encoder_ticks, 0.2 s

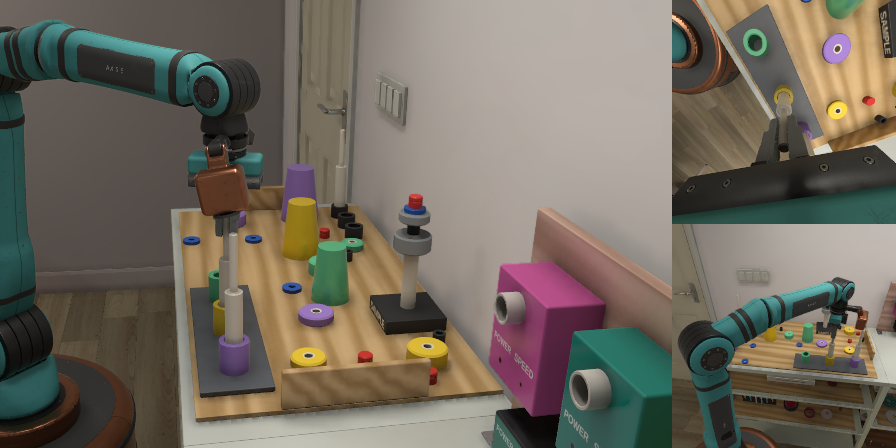R joints 12 0 93 0 87 60, 644 -127 1022, 0 0 -100, 95 31 0, 11. Base. Camera 1163 -1150 1436, -29 90 -33, 95 32 4
2188,2046,3111,2048,3032,2727,11,0,0,2048

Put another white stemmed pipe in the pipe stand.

2188,2047,3110,2048,3033,2727,28,0,0,2048
